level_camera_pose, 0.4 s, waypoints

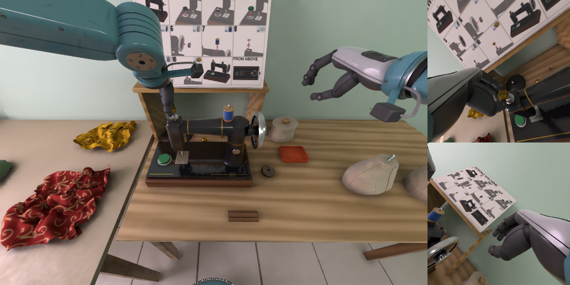R 236 172 348, -18 82 55, -25 -58 78, 22, tips 15 28 124, 23 65 126, 7 65 125. L -128 255 375, -1 100 0, 27 0 -96, 10, tips 14 -36 122, 24 -67 127, 6 -56 123. Base. Head 0 46. Camera 539, 0 72 70, 100 0 0
R559543337482582555475442578022t500500500i500500500m500500500 L468564344499600500527500404010t500500500i500500500m500500500 B500500500 E500500

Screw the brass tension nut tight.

R559543337482581555475442577022 L469563342500600500497500400000t505477491i496528489m500507498
